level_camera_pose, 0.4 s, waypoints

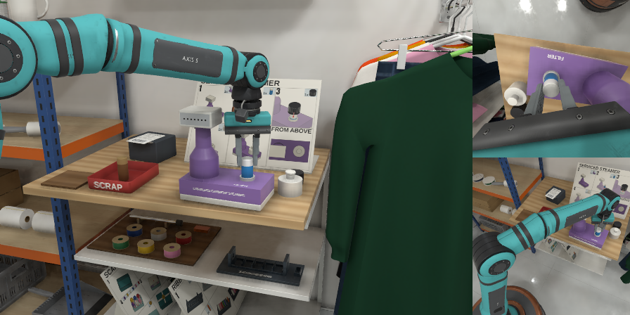R 24 332 1022, 0 100 0, -100 0 -5, 28. Camera 443, 0 30 95, 100 1 0
R506583506500600500400500495028

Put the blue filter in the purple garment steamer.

R506590505500600500400500495019
